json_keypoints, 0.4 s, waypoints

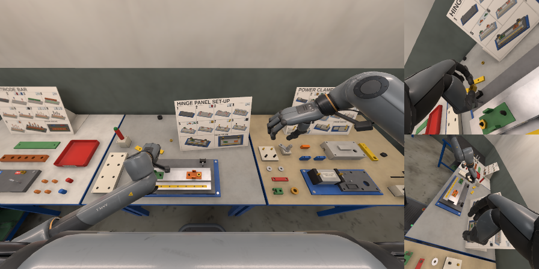R 418 -285 331, 0 1 -100, 18 98 1, 38, tips 17 20 123, 26 74 125, 6 74 124, -15 73 121. L 433 225 133, 8 20 -98, -100 -1 -8, 5, tips 17 -30 107, 25 -58 109, 6 -44 65, -13 -42 58. Base. Head 0 52. Camera 125 0 715, 61 0 -79, 0 -100 0
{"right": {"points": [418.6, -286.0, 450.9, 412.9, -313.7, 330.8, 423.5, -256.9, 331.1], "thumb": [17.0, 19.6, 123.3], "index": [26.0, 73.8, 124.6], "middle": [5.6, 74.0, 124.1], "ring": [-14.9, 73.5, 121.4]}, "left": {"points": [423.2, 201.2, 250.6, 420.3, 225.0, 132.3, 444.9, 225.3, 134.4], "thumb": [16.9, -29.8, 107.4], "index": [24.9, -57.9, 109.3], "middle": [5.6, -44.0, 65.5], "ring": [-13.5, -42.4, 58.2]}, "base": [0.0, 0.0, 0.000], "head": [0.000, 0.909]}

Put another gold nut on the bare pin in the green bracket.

{"right": {"points": [418.4, -285.9, 450.8, 412.8, -313.5, 330.7, 423.4, -257.1, 331.0], "thumb": [17.0, 19.7, 123.3], "index": [25.7, 74.6, 124.4], "middle": [5.6, 74.1, 124.1], "ring": [-15.1, 73.5, 121.3]}, "left": {"points": [368.5, 195.1, 228.1, 367.2, 219.0, 110.1, 387.2, 218.8, 111.6], "thumb": [17.8, -33.3, 106.2], "index": [25.0, -53.4, 107.1], "middle": [5.6, -44.0, 66.0], "ring": [-13.4, -42.0, 58.6]}}
